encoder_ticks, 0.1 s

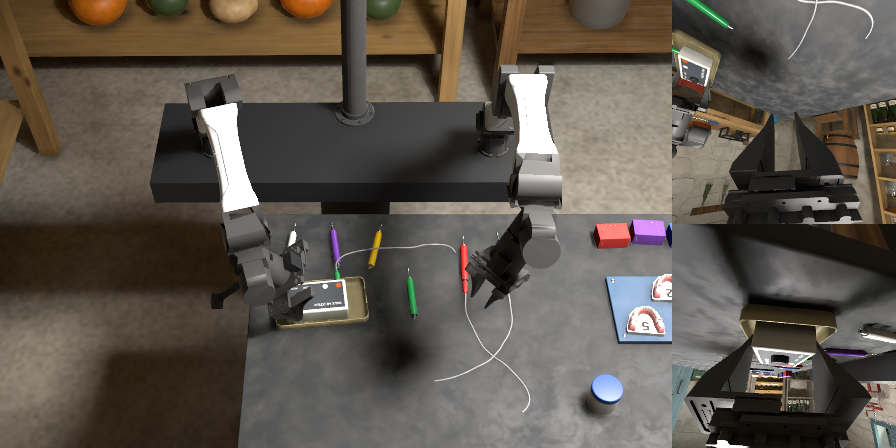R joints 16 37 93 46 51 -80, 443 -114 30, -10 62 -78, -99 -14 2, 75. L joints 1 37 53 64 60 -30, 548 222 200, 36 -50 -79, 65 74 -18, 27. Camera 1420 18 1496, -62 -3 -78, -2 100 -2
2231,2464,3101,2566,2633,1140,75,2065,2472,2657,2778,2735,1708,27

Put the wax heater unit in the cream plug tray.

2229,2462,3095,2584,2633,1137,75,2065,2472,2657,2778,2735,1708,27
